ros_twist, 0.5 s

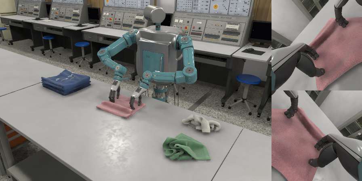R 517 -85 817, 3 0 -100, 99 14 3, 46, tips 15 17 124, 21 79 126, 4 78 125. L 515 102 817, 3 0 -100, -99 14 -3, 47, tips 15 -17 124, 21 -79 125, 4 -79 125. Base. Camera 1666 934 1598, -73 -53 -42, -59 81 0

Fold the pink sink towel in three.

right_twist: {linear: {x: 0.000, y: 0.000, z: 0.000}, angular: {x: 0.00, y: 0.00, z: 0.00}}
right_gripper: {position: 0.049}
right_thumb: {thumb_x: 0.001, thumb_y: -0.004, thumb_z: -0.001}
right_index: {index_x: 0.000, index_y: 0.000, index_z: 0.000}
right_middle: {middle_x: 0.000, middle_y: 0.000, middle_z: 0.000}
left_twist: {linear: {x: 0.000, y: 0.000, z: 0.000}, angular: {x: 0.00, y: 0.00, z: 0.00}}
left_gripper: {position: 0.049}
left_thumb: {thumb_x: 0.001, thumb_y: 0.002, thumb_z: 0.002}
left_index: {index_x: -0.002, index_y: 0.002, index_z: 0.002}
left_middle: {middle_x: 0.000, middle_y: 0.000, middle_z: 0.002}
cmd_vel: {linear: {x: -0.238, y: -0.002}, angular: {z: -0.004}}
